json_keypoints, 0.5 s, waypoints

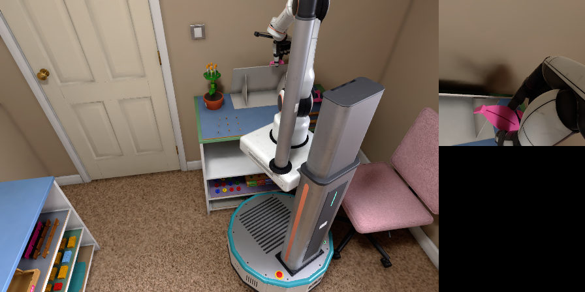R 502 -316 1093, 8 -13 -99, 51 -85 15, 22, tips 21 35 177, 21 94 178, 9 62 98, -14 58 88, -30 56 79. Base. Camera -574 730 1766, 64 -37 -67, -53 -85 -4
{"arm": {"points": [493.0, -301.0, 1211.4, 491.7, -298.1, 1089.6, 513.2, -334.0, 1095.9], "thumb": [21.4, 34.6, 177.0], "index": [21.2, 94.2, 178.0], "middle": [8.7, 62.2, 97.8], "ring": [-13.9, 57.8, 87.8], "little": [-30.1, 56.4, 79.4]}, "base": [0.0, 0.0, 0.000]}

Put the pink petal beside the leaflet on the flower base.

{"arm": {"points": [628.6, -136.2, 1241.3, 611.6, -133.2, 1121.7, 624.4, -157.0, 1122.4], "thumb": [21.1, 38.9, 175.8], "index": [21.5, 89.6, 177.1], "middle": [8.9, 62.2, 98.5], "ring": [-14.1, 57.6, 88.5], "little": [-30.1, 56.5, 79.9]}, "base": [0.2, 0.0, 0.000]}
